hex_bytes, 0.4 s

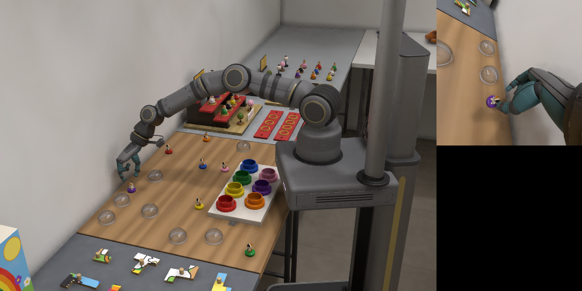R -324 875 1470, 0 100 0, -88 0 -48, 19, tips 13 18 105, 13 61 105, 5 37 62. Base. Camera 936, -2 46 89, 100 3 0

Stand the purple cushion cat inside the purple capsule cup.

8048018038017FE7ECC5A800800800800800800800800800800800800
